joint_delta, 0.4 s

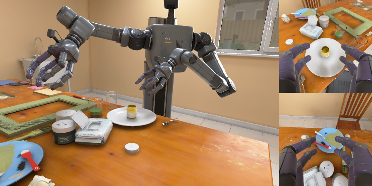R joints 49 106 -49 105 -117 56 -35, 599 -660 1021, 57 -48 -67, -64 -77 0, 56, tips 22 -38 176, 22 38 176, -22 38 176, -22 -38 176. L joints 30 20 -54 125 -130 69 -99, 357 -243 933, 12 -78 -62, -99 -15 0, 95, tips 22 57 176, 22 -57 176, -22 -57 176, -22 57 176. Torso joints 571. Camera 1257 -475 1147, -94 22 -26, 22 98 4

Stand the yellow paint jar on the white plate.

done
